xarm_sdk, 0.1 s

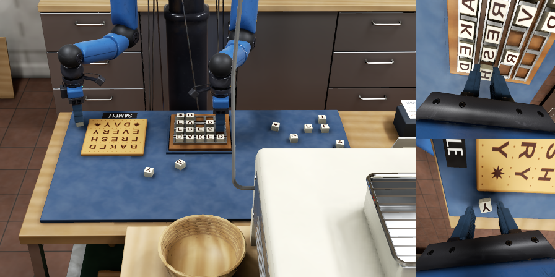R 364 -363 53, 0 0 -100, 98 21 0, 44. L 449 112 66, -1 0 -100, -100 1 1, 23. Base. Camera 2104 35 1203, -81 2 -58, 2 100 1
right.set_servo_cartesian([363.7, -363.0, 52.8, 180.0, 0.1, 102.3])
right.set_gripper_position(396)
left.set_servo_cartesian([448.7, 112.3, 65.7, 179.6, 0.1, -90.5])
left.set_gripper_position(206)
base.move(0.0, 0.0, 0.0)

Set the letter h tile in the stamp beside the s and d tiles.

right.set_servo_cartesian([363.8, -363.0, 41.5, 180.0, 0.1, 102.8])
left.set_servo_cartesian([448.8, 112.3, 54.4, 179.7, 0.1, -90.5])
left.set_gripper_position(5)
base.move(0.0, -0.1, 0.0)
